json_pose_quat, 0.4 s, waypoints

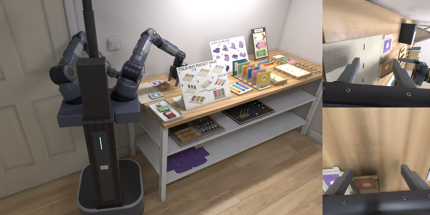R 420 -532 53, -8 22 -97, -94 -33 0, 98. L 462 -240 57, 29 -81 -50, 16 -48 86, 65. Base. Camera -1334 -166 945, 83 -13 -53, -14 -99 2
{"right": {"position": [0.420, -0.532, 0.053], "rotation": [0.067, -0.811, 0.573, 0.096], "gripper": 0.098}, "left": {"position": [0.462, -0.240, 0.057], "rotation": [0.490, 0.855, 0.145, 0.086], "gripper": 0.065}, "base": [0.000, 0.000, 0.000]}

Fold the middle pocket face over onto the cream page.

{"right": {"position": [0.419, -0.530, 0.045], "rotation": [0.068, -0.811, 0.573, 0.099]}, "left": {"position": [0.469, -0.237, 0.055], "rotation": [0.450, 0.852, 0.239, 0.122]}}
